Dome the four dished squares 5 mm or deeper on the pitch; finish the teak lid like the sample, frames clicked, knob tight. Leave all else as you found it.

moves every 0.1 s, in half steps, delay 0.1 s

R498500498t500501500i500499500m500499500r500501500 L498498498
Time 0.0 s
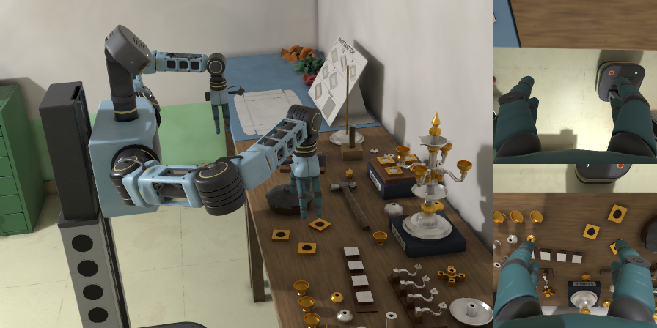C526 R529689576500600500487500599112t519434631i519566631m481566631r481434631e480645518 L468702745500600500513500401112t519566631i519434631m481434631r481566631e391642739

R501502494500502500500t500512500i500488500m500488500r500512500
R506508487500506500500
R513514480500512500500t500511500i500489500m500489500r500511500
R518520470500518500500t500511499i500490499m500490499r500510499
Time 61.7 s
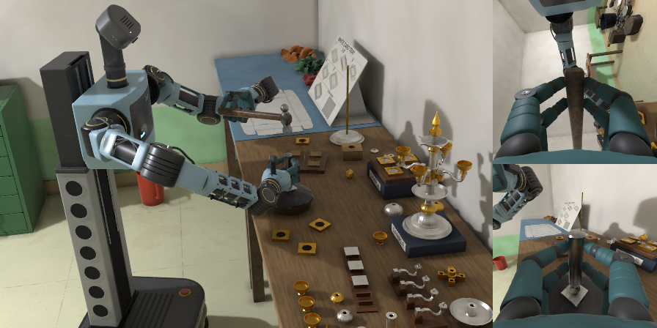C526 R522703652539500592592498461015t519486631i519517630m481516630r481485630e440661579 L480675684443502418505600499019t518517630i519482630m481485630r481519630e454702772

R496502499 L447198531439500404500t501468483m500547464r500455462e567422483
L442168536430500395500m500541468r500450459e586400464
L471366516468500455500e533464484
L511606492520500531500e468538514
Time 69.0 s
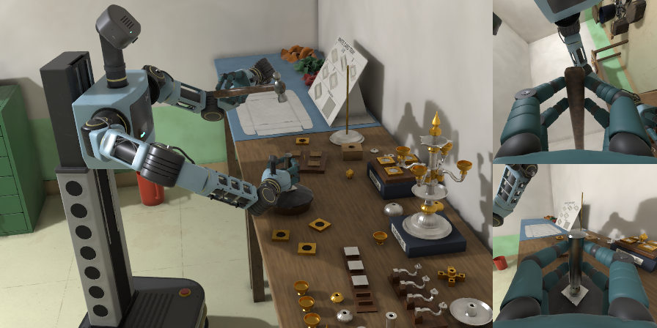C526 R521703652539500592592498461015t519486631i519517630m481516630r481486630e440661579 L476646688444502417535591479019t519518630i519483630m481485630r481520630e460694770

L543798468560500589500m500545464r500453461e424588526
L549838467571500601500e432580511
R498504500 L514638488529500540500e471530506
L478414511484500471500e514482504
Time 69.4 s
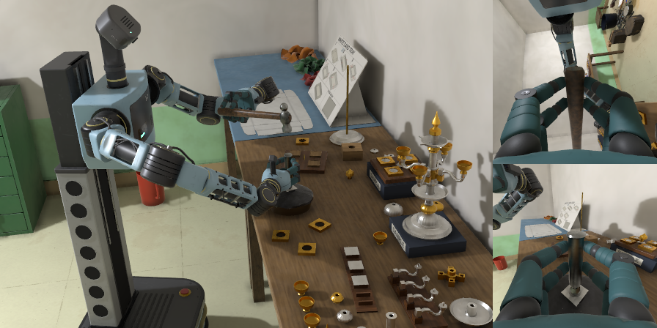C526 R522703653539500592592498461015t519486631i519517630m481516630r481485630e440661579 L480676685443501418504600498019t519517630i519482630m481484630r481519630e453702772

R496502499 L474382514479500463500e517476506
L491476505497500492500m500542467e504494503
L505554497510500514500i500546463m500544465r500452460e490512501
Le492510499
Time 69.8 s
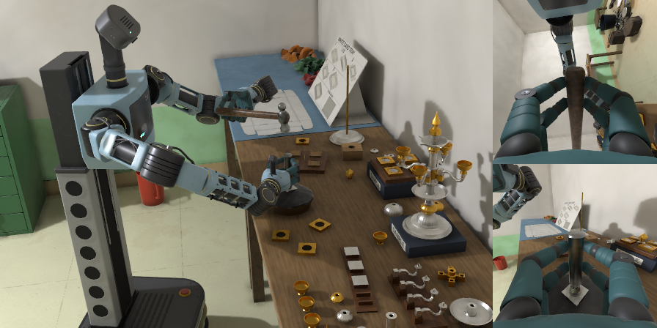C526 R521703652539500592592497461015t519486631i519517630m481516631r481486630e440661579 L478669686443503418512599495019t519518630i519483630m481485630r481519630e454700773

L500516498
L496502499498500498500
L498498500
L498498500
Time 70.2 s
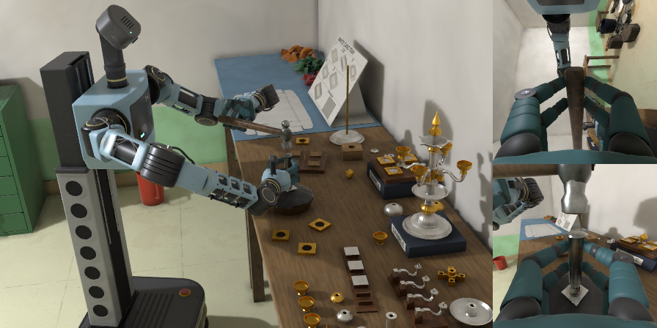C526 R521703652539500592592498461015t519486631i519517630m481516630r481486630e440661579 L479675685443502418505600500019t519518630i519483630m481485630r481519630e453702773

L493460503488500484500
R496504497 L483396508475500466500
L471308516454500439500e545456480
L460232527438500412500e574420462
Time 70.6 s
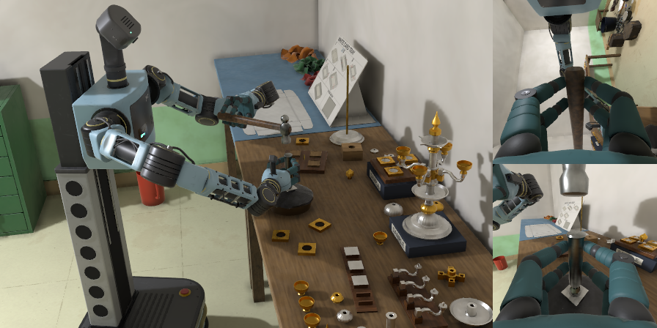C526 R521703652539500592592498461015t519486631i519517630m481516630r481486630e440661579 L478670685443502418510599495019t519518630i519483630m481485630r481519630e454701773

L469308520452500437500e555440471
L496512497498500502500e494508501
R498504500 L532726474545500569500e438574524
L554854461574500607500e421594517
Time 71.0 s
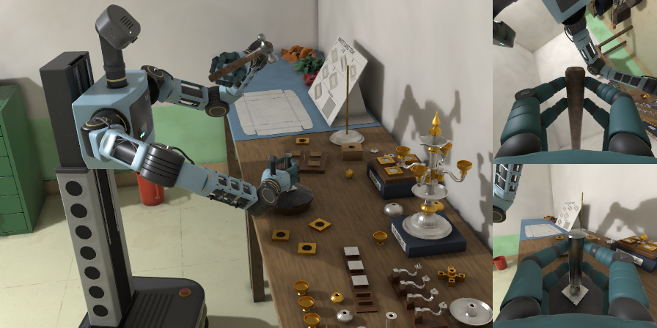C526 R521703652539500592592497461015t519486631i519517630m481516631r481486630e440661579 L474640688444502417541587474019t519518630i519483630m481484630r481518630e462692769

L532756474552502576500e449560507
L492510501502500500500e495502503
R496502497 L460276525454498429500e545448494
L446152539427498391500e585402470
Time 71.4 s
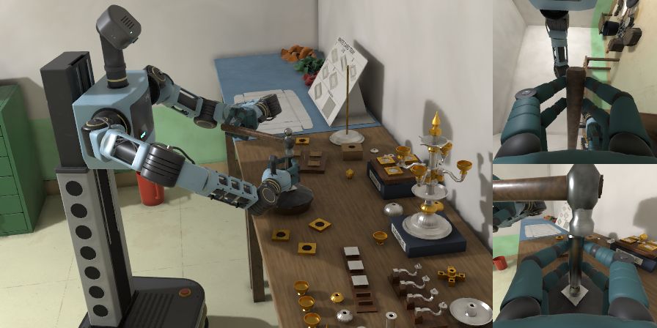C526 R521703652539500592592498461015t519486631i519517630m481516630r481486630e440661579 L480680684443500418500600500019t519518630i519483630m481484630r481518630e452703772

L455252530445500419500i500547462m500542467
L489488505495502493500
L528716476543500565500t499469483m500544465e440570524
L554850461572500607500e423592517
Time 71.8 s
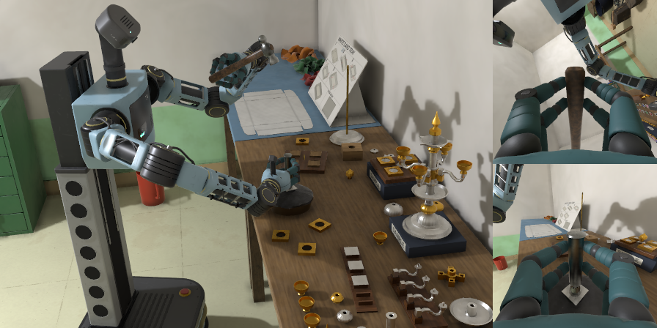C526 R521703652539500592592498461015t519486631i519517630m481516631r481486630e440661579 L474641688444502417541587474019t519518630i519483630m481484630r481518630e462692769

L532752474552500576500
L492508503502500500500
L460274525454498429500e547446495
L446152539426498393500e587400470
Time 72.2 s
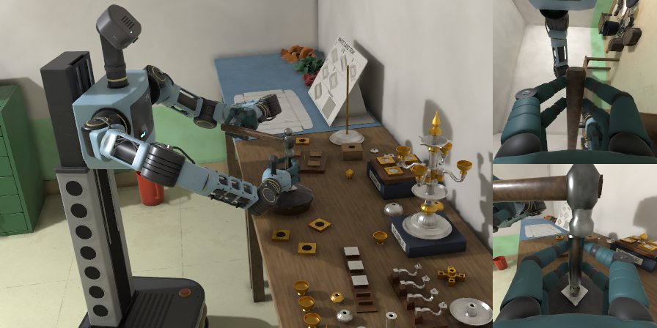C526 R522703652539500592592498461015t519486631i519517630m481516630r481485630e440661579 L480680684443500418500600500019t518518630i519483630m481483630r481518630e452703772

L457252530445500419500
L489488505495502493500
L528716476543502565500e440570522
R498504500 L554850461572500607500e423592517
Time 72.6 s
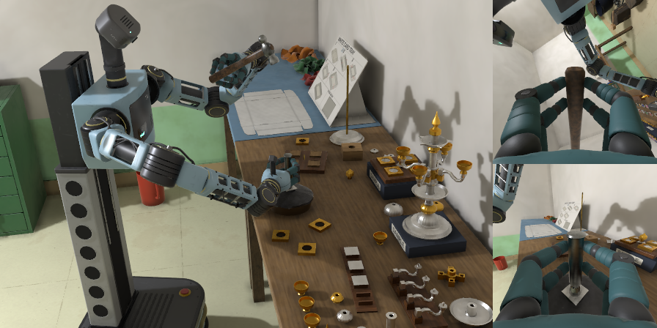C526 R521703652539500592592498461015t519486631i519517630m481516631r481486630e440661579 L474641688444502417541588474019t518518630i519483630m481484630r481518630e462692769

R498504500 L532752474552500576500
L492506501502500500500
L460274525454498429500e547448495
L448152539427498391500e587400472
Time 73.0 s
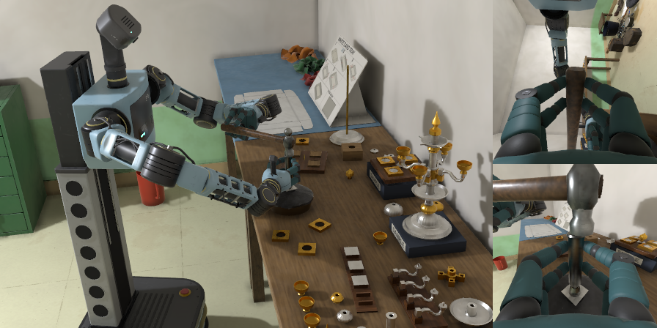C526 R521703652539500592592498461015t519486631i519517630m481516630r481486630e440661579 L480680684443500418500600500019t518517630i519482630m481483630r481518630e452703772

R496502499 L457254530445500419500
L489488505493502493500
L528716476541500564500e440570522
L552850461572500607500e423592517
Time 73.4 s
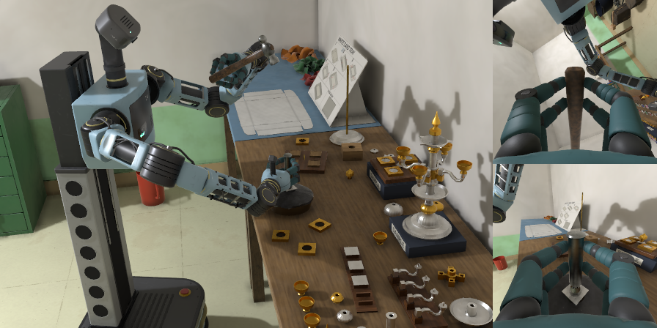C526 R521703652539500592592497461015t519486631i519517630m481516631r481486630e440661579 L474641688444502417541588474019t518517630i519482630m481483630r481518630e462692769

R498504500 L532752474552500576500
L492506503502500500500
R496502497 L462274527454498429500m500546464r500453462e547446495
L446150539426498393500e587400470
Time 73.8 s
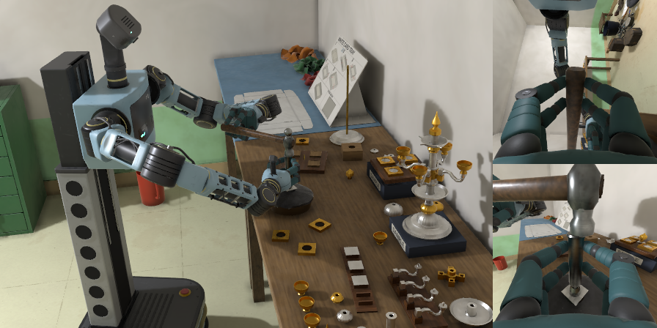C526 R521703652539500592592498461015t519486631i519517630m481516631r481486630e439661579 L480680684443500418500600500019t518517630i519482630m481483630r481517630e452703772

L455252530445500419500t500470484i500547461m500543466r500451461
L490488503495502493500
L528716476543502565500m500545464e442570522
L554850461572500607500e423592517
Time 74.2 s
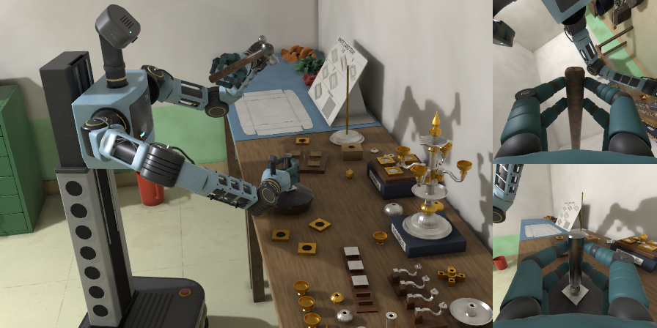C526 R521703652539500592592498461015t519486631i519517630m481516631r481486630e440661579 L474641688444502417541588474019t518517630i519482630m481484631r481518630e462692769

R498504500 L532752474552500576500
L492506503502500500500
L460274527454498429500e547446495
R496502497 L446152539427498391500e587400472
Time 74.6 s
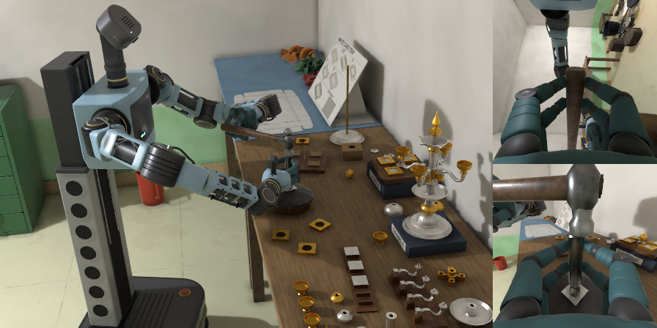C526 R521703652539500592592498461015t519486631i519517630m481516631r481486630e440661579 L480680684443500418500600500019t518517630i519482630m481483630r481518630e452703772

L457254530445500419500m500541466r500450460e566424473
L490488503495502493500e500500498
R498502500 L528716476543500565500e440570522
L552850461572500607500m500544465e423592515
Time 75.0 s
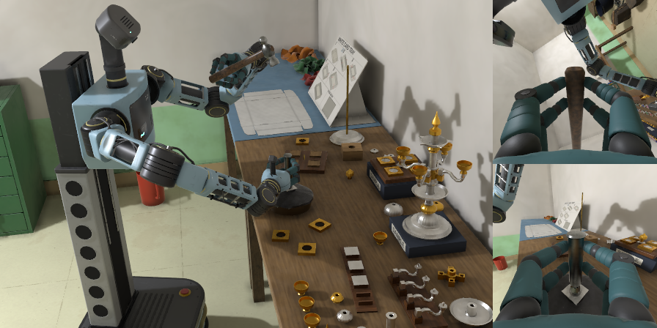C526 R521703652539500592592497461015t519486631i519517630m481516631r481486630e440661579 L474641688444502417541588474019t519518630i519483630m481484630r481518630e462692769

R498504500 L532752474552500576500
L492506501502500500500
L460274525454498429500e548448493
R496502497 L446152539426498393500e587402470
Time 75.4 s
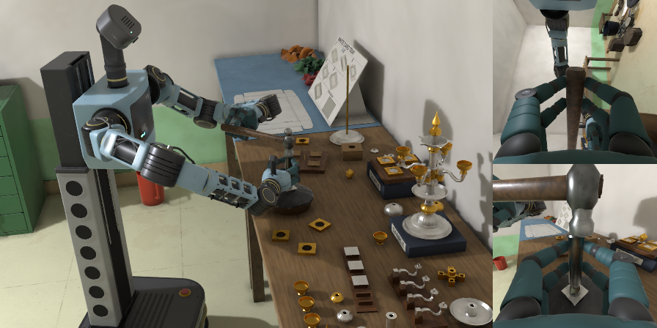C526 R521703652539500592592498461015t519486631i519517630m481516631r481486630e440661579 L480680684443500418500600500019t518517630i519482630m481483630r481518630e452703772

L457254530445500419500m500541467
L489488505495502493500
L527716478543502565500i500546462m500544466e440568522
Rt499528486i501458470m501457470r501543461 L552848461572500607500e423592517
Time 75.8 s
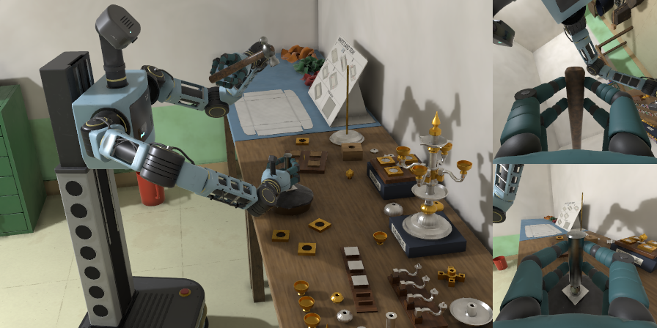C526 R521703652539500592592497461015t519486631i519517630m481516631r481486630e440661579 L474641688444502417541588474019t519518630i519483630m481484630r481519630e462692769

R498504500i501458470m501457470r501543461 L532752474552500576500
L492506501502500500500
Ri501457469m501457469r501543461 L474376514475500460500i500546463m500545464
L485430508487500478500e511482506
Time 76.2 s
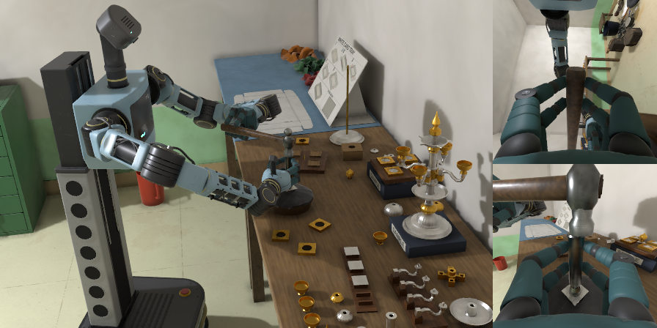C526 R521703653539500592592498461015t518486631i519517630m481516631r481486630e439661579 L480680684443500418500600500019t518517630i519482630m481483630r481518630e452703772

R498502498 L500530498505500507500i500547462m500543466r500450459
L507560495512500516500
Lr500451461
L498508500
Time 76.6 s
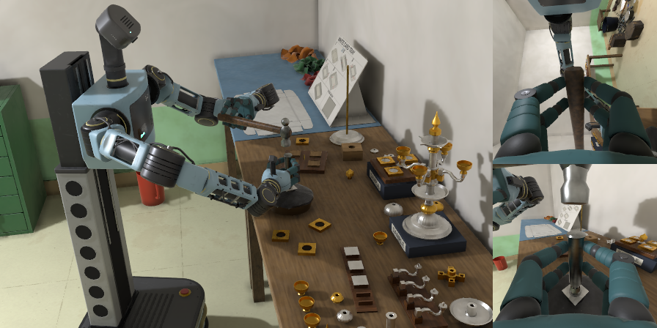C526 R521703653539500592592498461015t518486631i519517630m481516631r481486630e440661579 L479675684443501418505600497019t519517630i519482630m481485630r481520630e453702773

hold
hold
L487426504484500473500
L472346510467500449500
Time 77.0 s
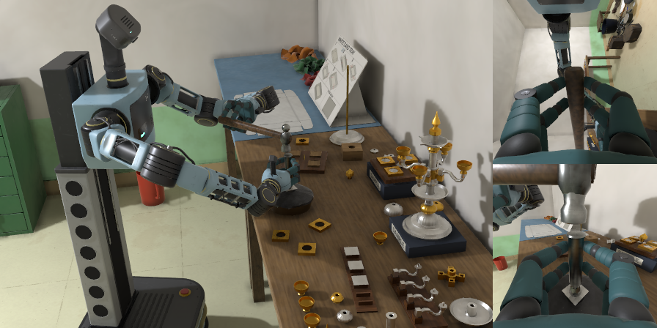C526 R521703652539500592592498461015t518486631i519517630m481516631r481486630e440661579 L479676684443501418504600499019t519517630i519482630m481485630r481520630e453702773

L459252520445500419500e564434475
L454238526440500413500
L480402511475500466500
L514622488521500535500e462544515
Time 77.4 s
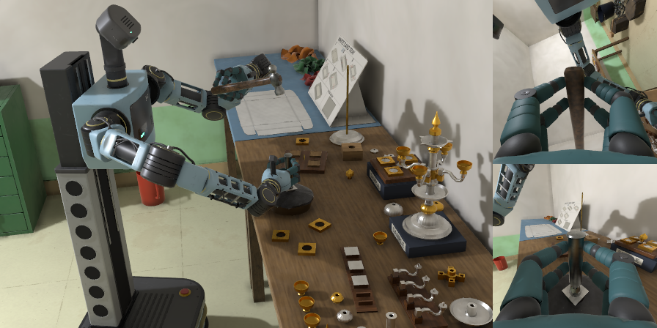C526 R521703652539500592592498461015t518486631i519517630m481516631r481486630e440661579 L474644687444503417538590477019t519517630i519482630m481485630r481520630e461693770

L547804466559500593500m500544464r500452459e421592529
L551840465568500603500e427582514
R498504500 L514638488529500540500e469532508
R496504497 L474384514477500462500m500543466r500451460e522474499
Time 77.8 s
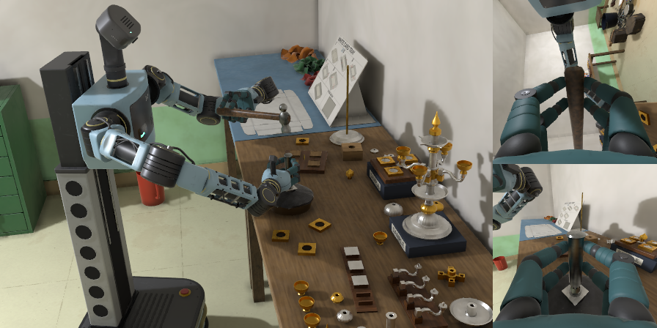C526 R522703653539500592592498461015t518486631i519517630m481516631r481486630e440661579 L480675683443501418505600497019t519517630i519482630m481485630r481519630e454702772

L447198533441498407500t500468483i500546463m500546464r500454462e569422486
R496502497 L442170536430500395500t499470484i500547462m500541468r500450460e586400464
L471368516470500455500e535462483
L512606490520500531500e468538512
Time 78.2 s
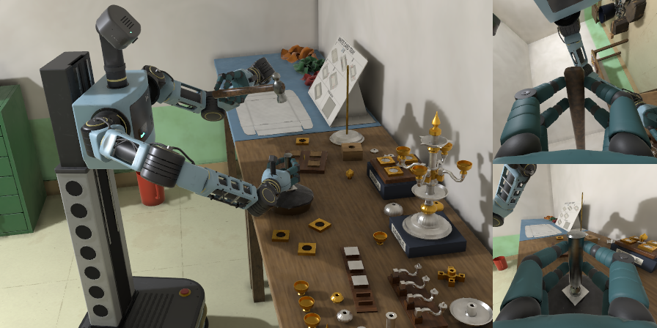C526 R521703653539500592592498461015t518486631i519517630m481516631r481486630e440661579 L475646687444503417536591479019t519518630i519482630m481486630r481520630e461693770

L547798468560500591500t500469483m500545465e424590526
L551836467568500603500e430584510
L514638488529500540500e469532506
L472384512477500462500e520474499
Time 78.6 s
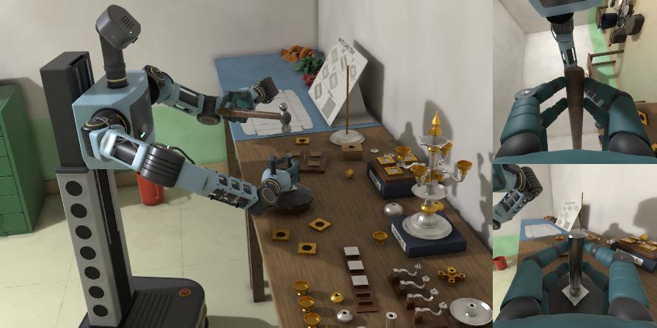C526 R521703653539500592592498461015t518486631i519517630m481516631r481486630e440661579 L479668684443501418513599493019t518517630i519482630m481484630r481518630e454702772

L447198531439498404500m500547463r500454462e569422484
L442168536430500393500m500542467r500450460e588398464
Rt500528484 L471366516470500453500e535462483
L511606492520500531500e468538514
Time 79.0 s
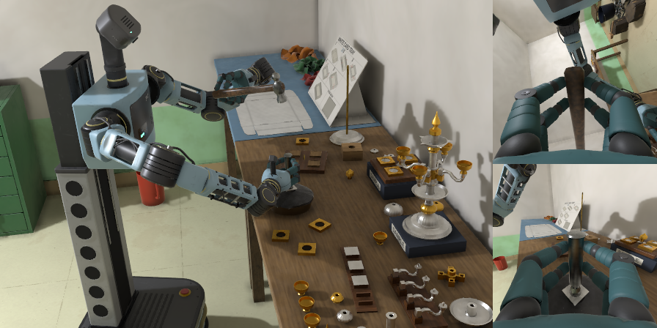C526 R521703652539500592592498461015t518486631i519517630m481516631r481486630e440661579 L475646687444503417536591479019t518518630i519482630m481486630r481520630e461693770

L547798468560500591500m500545464e424592526
R500504500 L551838467568500603500e428584510
L514636488527500540500e469532506
L472384512477500462500e520474501
